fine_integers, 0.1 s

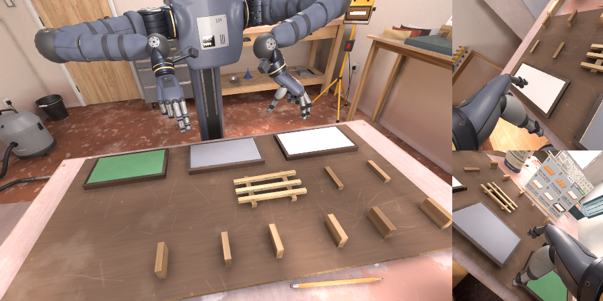R 432 -231 157, 1 1 -100, 100 -3 1, 96, tips 15 -12 123, 24 106 124, 6 106 125, -10 40 66, -21 39 59. L 505 114 128, -5 -6 -100, -64 -77 8, 96, tips 15 12 123, 23 -105 124, 6 -106 126, -10 -40 66, -22 -39 60. Base. Camera 1025 -285 482, -74 24 -63, 36 93 -6
43180,-23070,15657,22571,21839,149,9600,1492,-1191,12288,2377,10556,12413,613,10636,12520,-985,4011,6604,-2105,3876,5931,50509,11439,12779,28824,-10448,-365,9600,1519,1224,12300,2347,-10539,12434,645,-10598,12567,-961,-4040,6584,-2153,-3881,6001,0,0,0

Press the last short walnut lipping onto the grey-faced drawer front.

43259,-23022,15627,22596,21801,99,9600,1500,-1203,12284,2378,10624,12362,607,10654,12489,-990,4011,6619,-2161,3884,5934,49879,15091,14194,28314,-12706,-330,9600,1532,1183,12274,2342,-10560,12427,640,-10618,12565,-964,-4032,6579,-2138,-3863,5939,2,0,5
